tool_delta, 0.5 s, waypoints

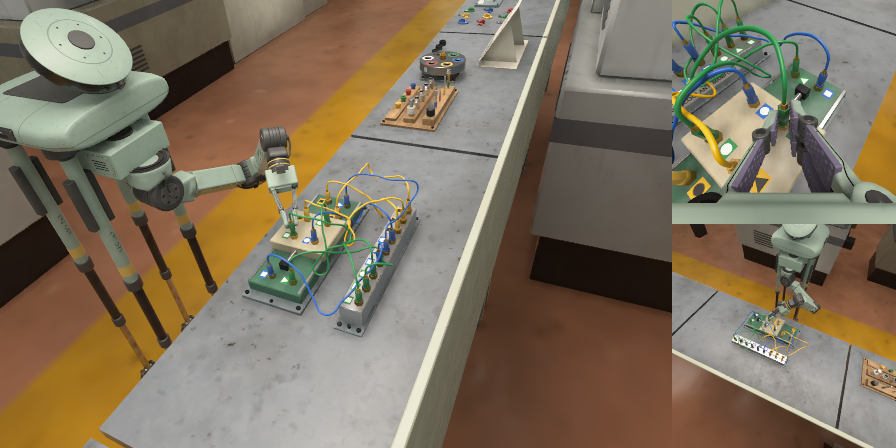R -197 769 976, 17 61 -77, -98 -1 -22, 13. Base. Camera 893, -6 63 77, 100 9 0

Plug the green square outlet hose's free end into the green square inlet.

R486500513500497499487 B501500500
